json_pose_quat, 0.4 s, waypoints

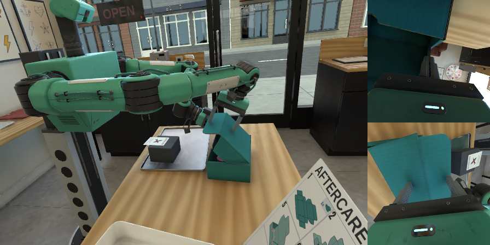R 652 -22 183, -42 1 -91, -91 1 42, 86. L 646 91 122, 89 0 -45, -2 100 -3, 2. Base. Camera 738 -801 525, -27 88 -38, 96 25 -11
{"right": {"position": [0.652, -0.022, 0.183], "rotation": [0.150, 0.685, -0.696, -0.153], "gripper": 0.086}, "left": {"position": [0.646, 0.091, 0.122], "rotation": [0.525, -0.016, 0.851, -0.009], "gripper": 0.002}, "base": [0.000, 0.000, 0.000]}

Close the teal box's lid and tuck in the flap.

{"right": {"position": [0.651, -0.022, 0.180], "rotation": [0.151, 0.685, -0.696, -0.153]}, "left": {"position": [0.616, 0.106, 0.150], "rotation": [0.524, 0.009, 0.852, -0.006], "gripper": 0.014}}
